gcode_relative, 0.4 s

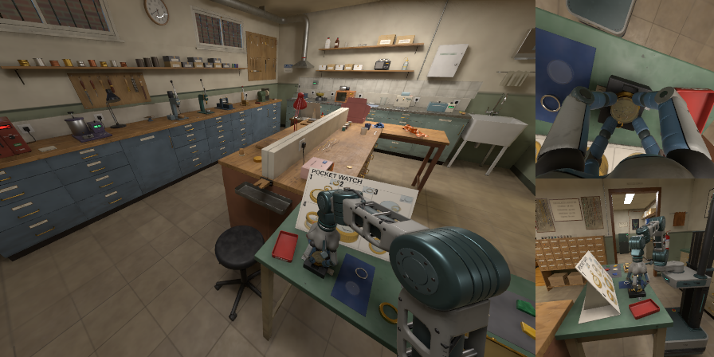R 461 329 58, 0 0 -100, 41 91 0, 43, tips 0 -30 157, 30 0 157, 0 32 157, -32 0 157. Base. Camera 10 219 658, 67 53 -52, 62 -78 0

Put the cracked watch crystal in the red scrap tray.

G91 G1 X2.4 Y25.2 Z27.1 A0.0 B0.0 C0.0 S28.3
